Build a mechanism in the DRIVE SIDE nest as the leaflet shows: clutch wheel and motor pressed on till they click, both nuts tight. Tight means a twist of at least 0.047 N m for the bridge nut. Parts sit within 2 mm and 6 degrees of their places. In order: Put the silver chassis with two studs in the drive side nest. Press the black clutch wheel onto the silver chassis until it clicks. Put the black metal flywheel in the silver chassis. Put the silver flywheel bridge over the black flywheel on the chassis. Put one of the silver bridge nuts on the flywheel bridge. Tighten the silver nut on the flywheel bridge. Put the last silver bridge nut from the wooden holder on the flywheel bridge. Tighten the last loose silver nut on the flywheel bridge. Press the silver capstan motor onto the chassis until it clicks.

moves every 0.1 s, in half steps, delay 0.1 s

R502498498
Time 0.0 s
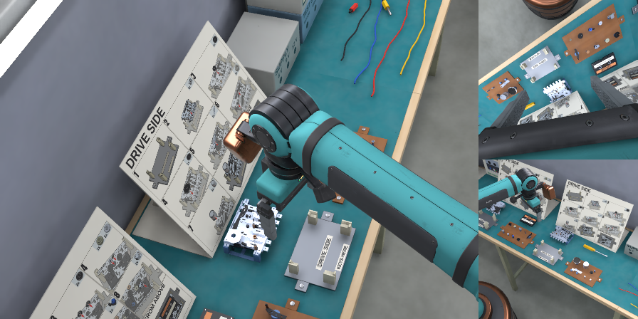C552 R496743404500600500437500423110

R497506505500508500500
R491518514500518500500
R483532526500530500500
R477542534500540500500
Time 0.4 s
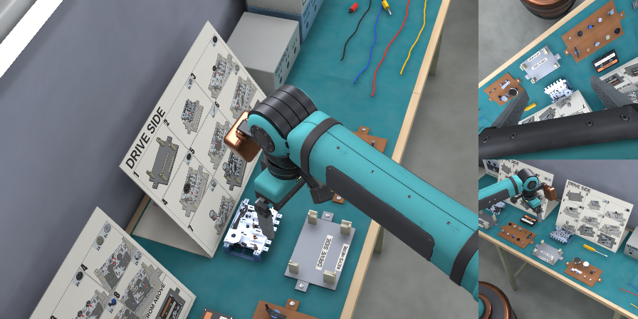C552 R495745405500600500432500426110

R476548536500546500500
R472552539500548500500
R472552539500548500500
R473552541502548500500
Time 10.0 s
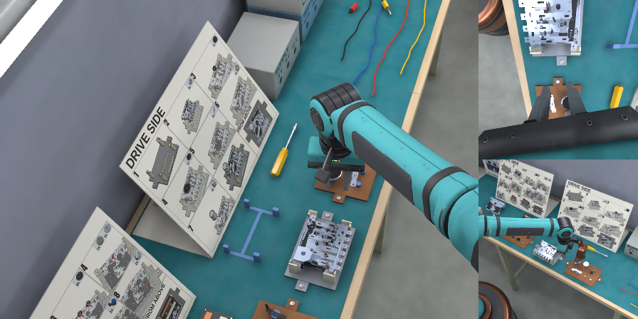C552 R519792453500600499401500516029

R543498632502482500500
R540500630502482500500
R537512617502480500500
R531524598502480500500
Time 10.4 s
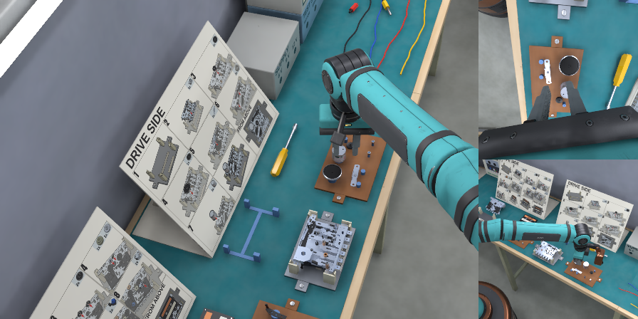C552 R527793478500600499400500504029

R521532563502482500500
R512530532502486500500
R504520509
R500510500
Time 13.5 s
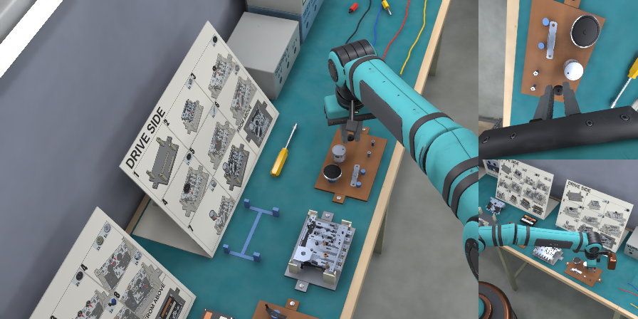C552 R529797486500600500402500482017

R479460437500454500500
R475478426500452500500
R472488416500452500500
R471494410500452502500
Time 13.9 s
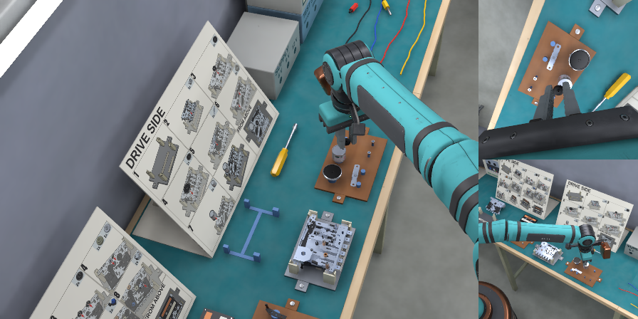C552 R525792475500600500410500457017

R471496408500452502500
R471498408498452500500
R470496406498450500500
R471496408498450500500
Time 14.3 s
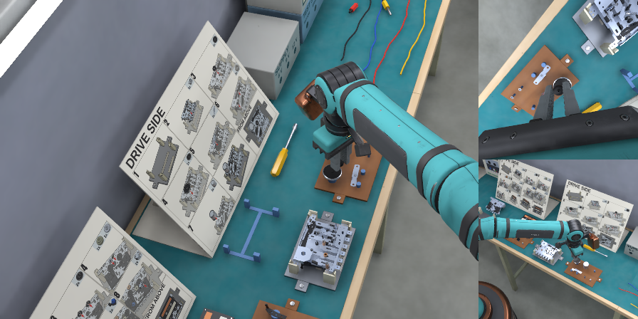C552 R521792462500600500423500436017

R470496406500452500500
R470498406500452500500
R468498407500452500500
R469498409498450502500
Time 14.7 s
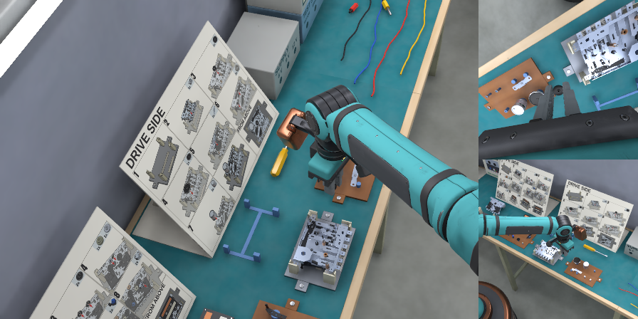C552 R516792447500600500444500417017

R469498409498452502500
R471498408498452502500
R471496408500452500500
R472498412500454500500
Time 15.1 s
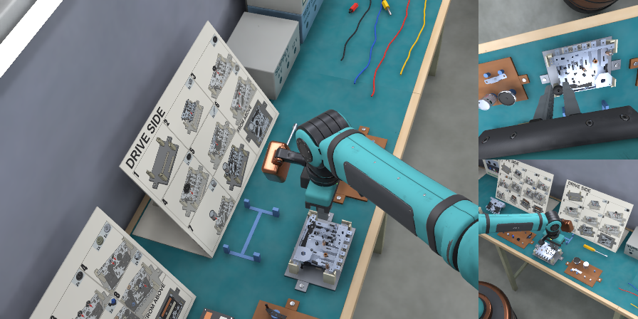C552 R511792432500600500469500405017

R478506433500464500500
R486514458498478500500
R493514479
R498508490498496500500
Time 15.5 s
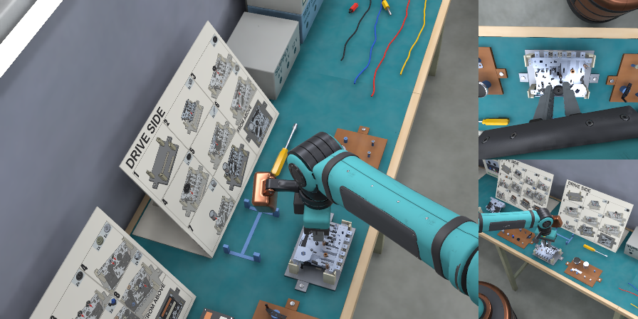C552 R508793422500600500488500401017

R501502494
hold
hold
hold
hold
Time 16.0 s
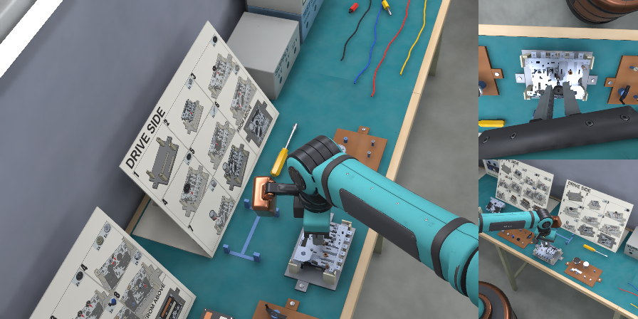C552 R507794421500600499489499401017

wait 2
R500508500
R500518500
R500524498
R500520498502500502500
R502516498
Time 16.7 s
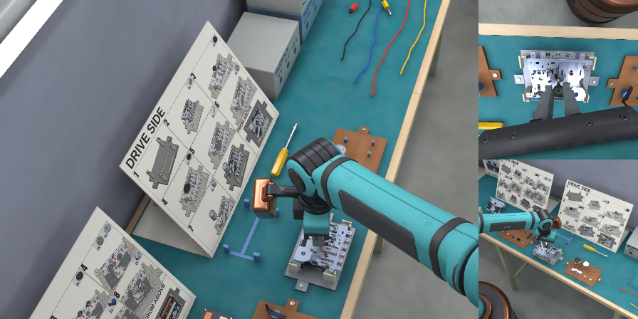C552 R507797422500600499489499401017

R502512498
R502508498
hold
hold
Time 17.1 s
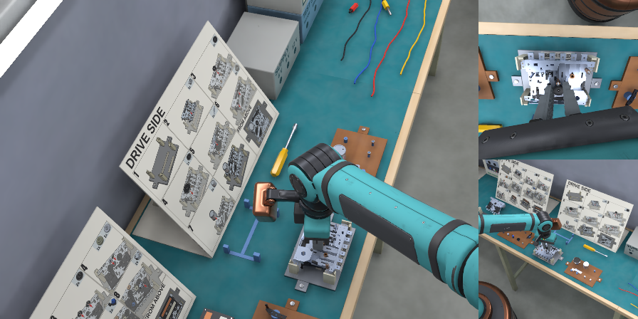C552 R507800422499600500489500401017

hold
R502500500
R502504500
R502506498
R500506498
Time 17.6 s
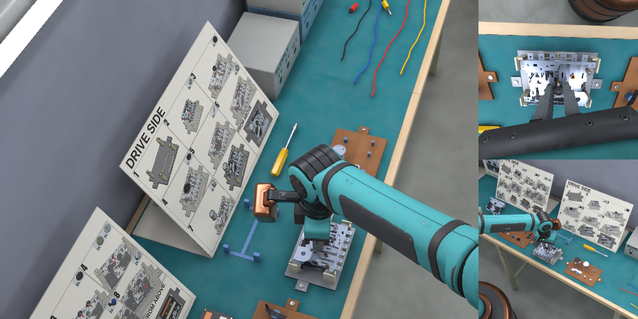C552 R507800422499600500489500401017

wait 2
R502500498
R502498498
R502496498
R502494498
R502492498
hold
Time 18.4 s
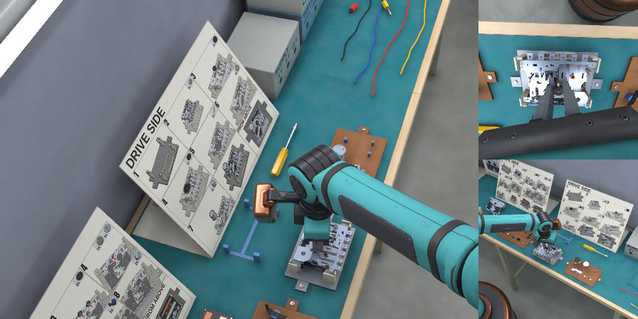C552 R507800422499600500489500401017

hold
hold
R502500500
hold
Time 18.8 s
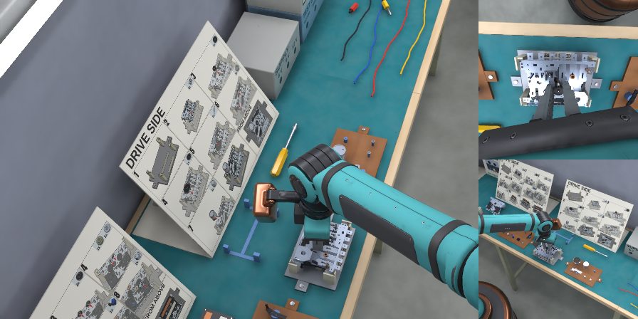C552 R507800421499600500489500401017

hold
R502500498500500498515
R502500498500500498505
hold
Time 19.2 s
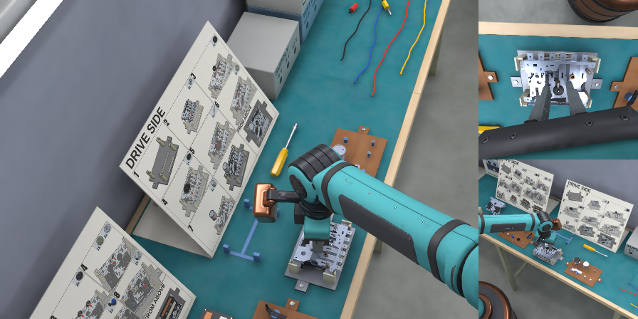C552 R507800422500600500489500401022

hold
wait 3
R500480498
R500462502500502502500
R506452515500510502500
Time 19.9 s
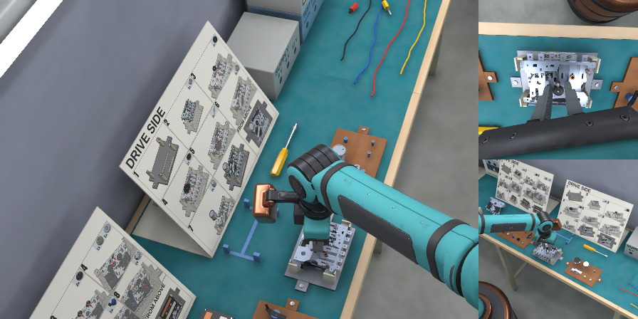C552 R507800422500600500489500401022

R510456535500522500500
R518470568500528500500
R523484599500532500530
R528494621500532500500
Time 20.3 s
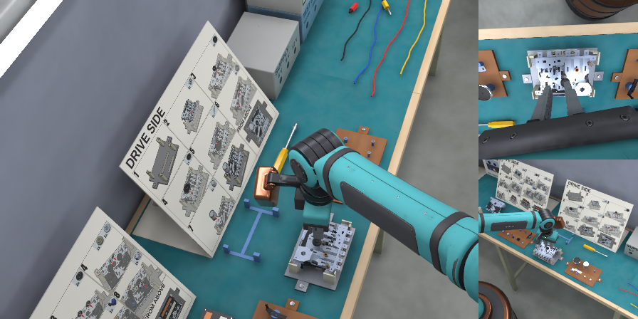C552 R508793426499600500480500402022

R532498630500532500500
R532498632502532500500
R534498630502530498500
R530504620502528498500
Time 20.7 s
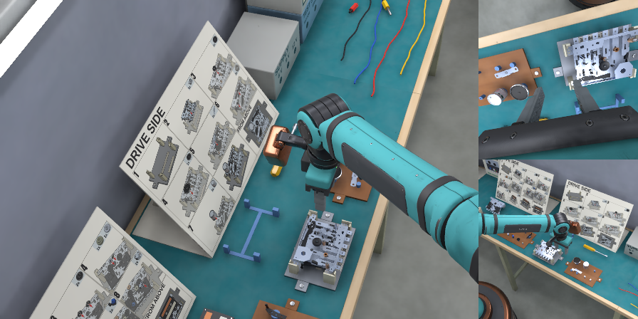C552 R513793447499600499462499407052

R526512603502524500500
R518520570502516500500
R510524537
R503518514
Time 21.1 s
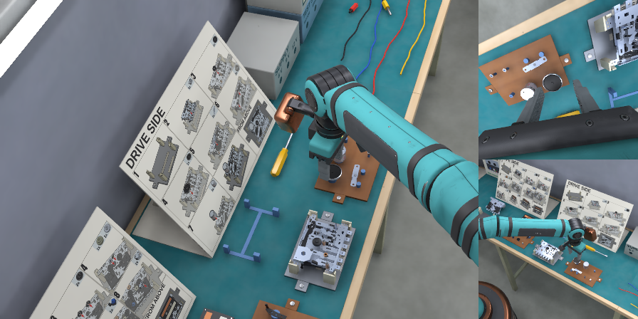C552 R517794465499600499449499414052

R501510504
hold
hold
hold
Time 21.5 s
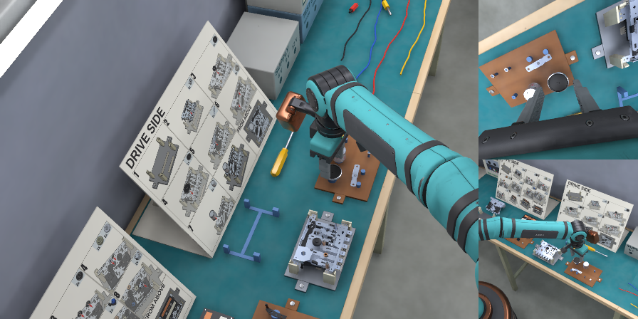C552 R518797467500600500448500414052

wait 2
R502510498500502500500
R501524496
R501530496
R501528496
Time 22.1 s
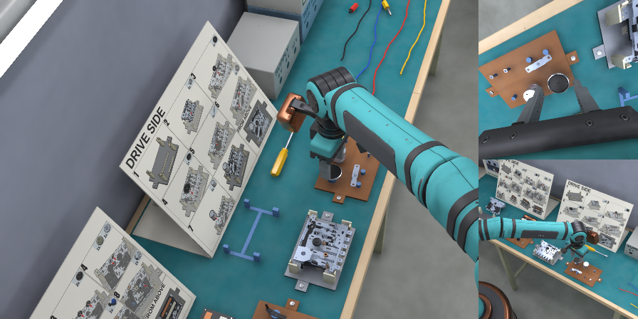C552 R518799467500600500448500415052

hold
hold
hold
R500498498500500500483
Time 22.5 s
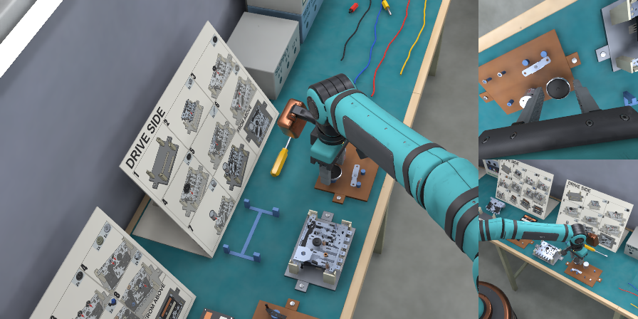C552 R518803467500600500448500415052

hold
hold
hold
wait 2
R502480498
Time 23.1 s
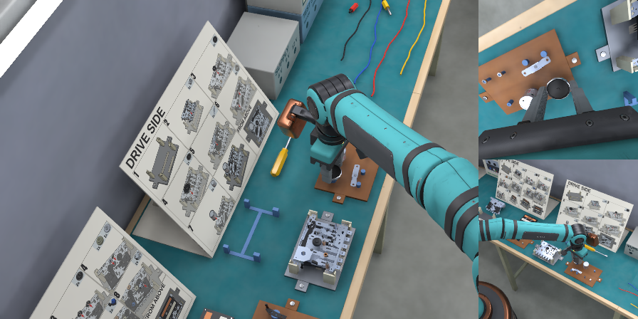C552 R518803467500600500448500415041

R502462498
R501436494500502500500
R499422486500504500500
R494422454500508500500
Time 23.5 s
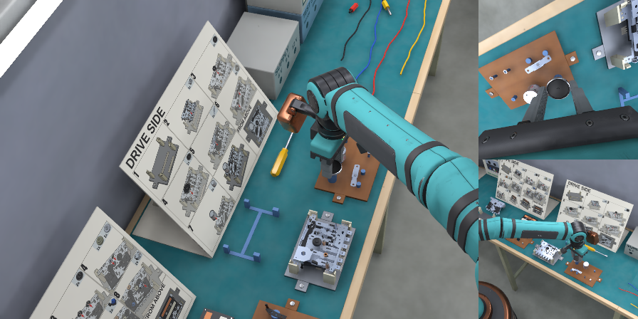C552 R518797467500600500447500415041

R488432423500512500500
R485456391500514500500
R482476375500514500500
R482490367500514500500
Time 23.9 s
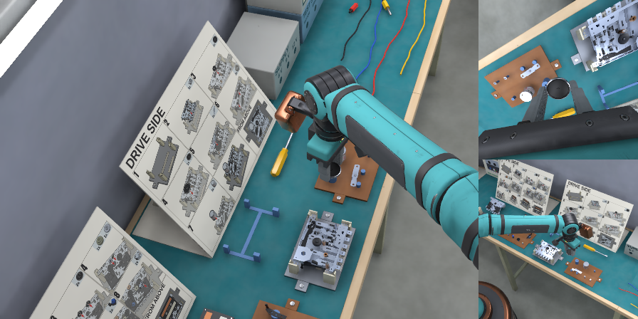C552 R516787454500600500442500419041

R482496367500512500500
R482498367500512500500
R482498367498512500500
R482498375498512500500
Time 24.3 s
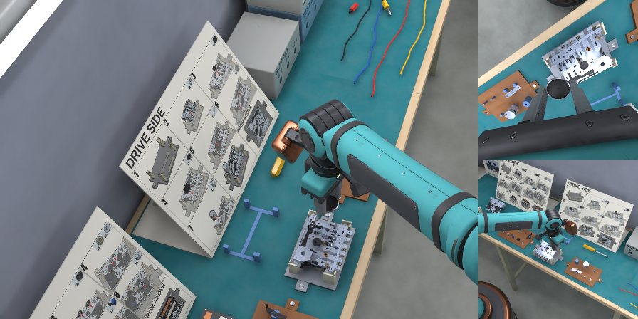C552 R513787433500600501436501423041

R485500389498510500500
R490506420500508500500
R495512452
R499514478
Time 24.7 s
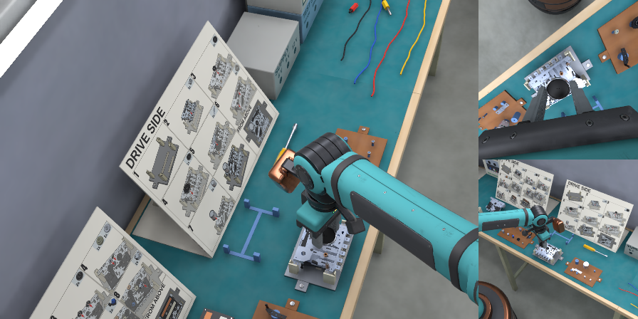C552 R511787416500600500432501427041

hold
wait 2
R500498498
hold
hold
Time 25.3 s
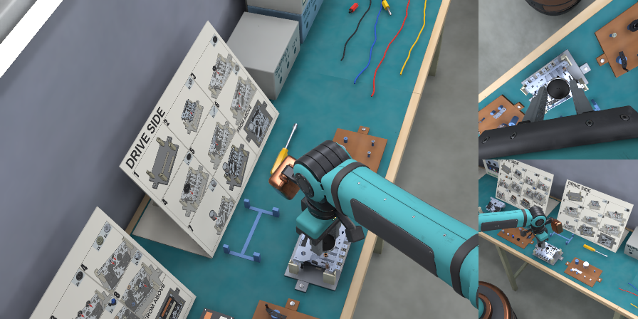C552 R510789414500600500432500427041

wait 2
R502510498
R503522497
R503528497
R502526498
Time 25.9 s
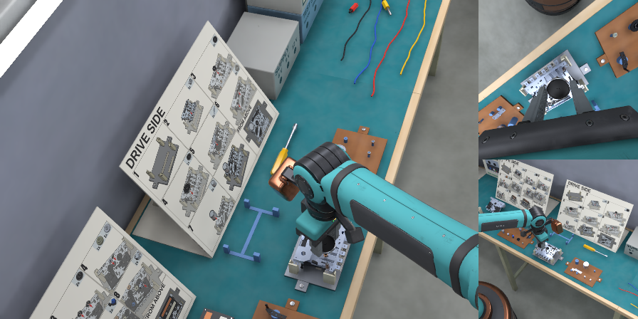C552 R510791414500600500432500427041

R502522498
R502522498
R500520498
R500520498
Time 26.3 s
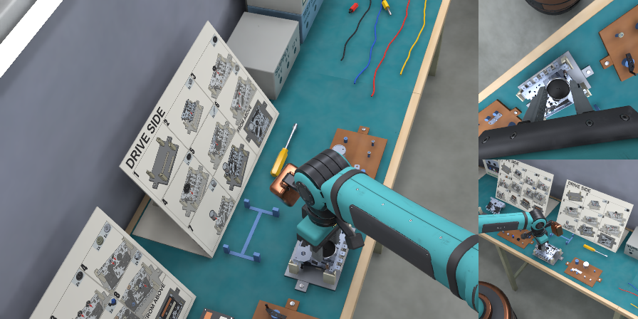C552 R510795414500600500432500427041

R500518498
R502518498
hold
hold
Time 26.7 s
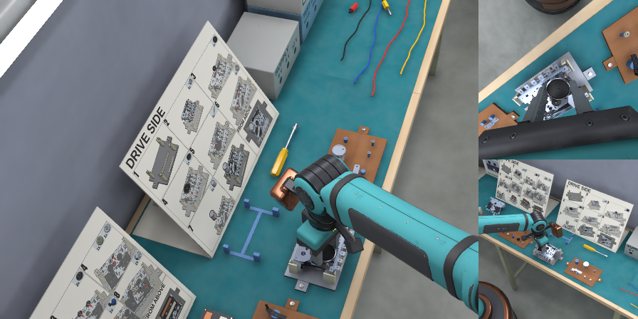C552 R510799414500600500432500427041

hold
hold
R502498500500500500514
R502498500500500500505
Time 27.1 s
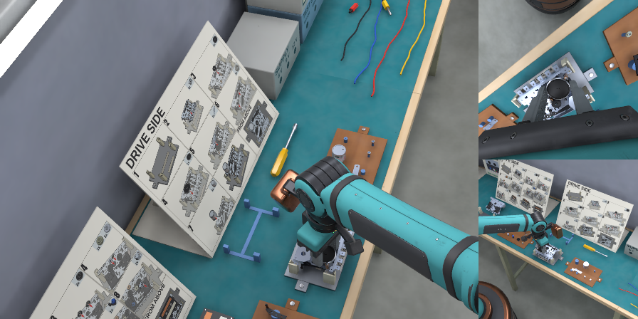C552 R510799414500600500432500427041

hold
R500498498
hold
hold
hold
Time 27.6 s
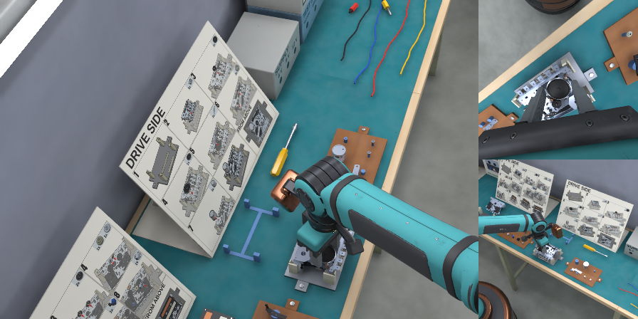C552 R510799414500600500432500427046

hold
R502482500
R502466500500504502500
R503458503500516502500
R507462513500530500500
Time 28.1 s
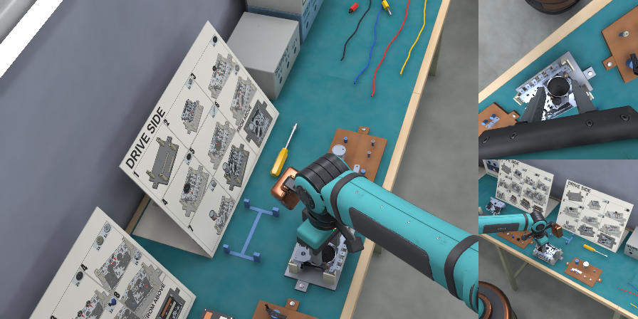C552 R510797414500600500431500428046

R515474538500540500500
R525484566500544500476
R534492587500546500500
R539496598500546500500
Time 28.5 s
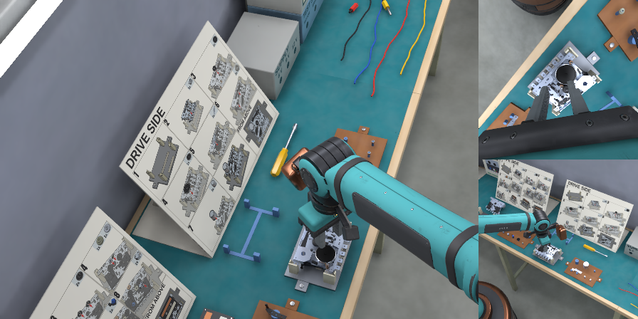C552 R513793421500600500417500445023

R539498600500546500500
R540498602500546500500
R540498602502546498500
R539498600502546498500
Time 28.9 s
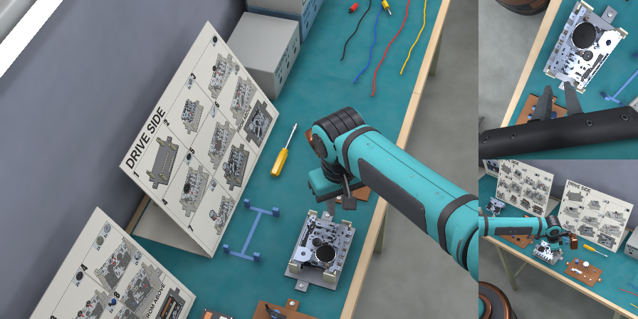C552 R520792440499600499404499472022

R539498600502546498500
R539498600502546500500
R539502598502546500500
R535508590500546500500
